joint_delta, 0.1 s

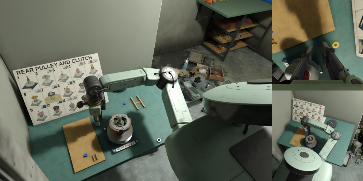R joints 23 103 -80 109 -74 95 20, 610 249 910, -1 0 -100, 92 -38 0, 27. Torso joints 612. Base. Camera 51 379 1699, 60 -37 -71, -46 -88 7

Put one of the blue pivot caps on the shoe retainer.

R496494490500486493487500
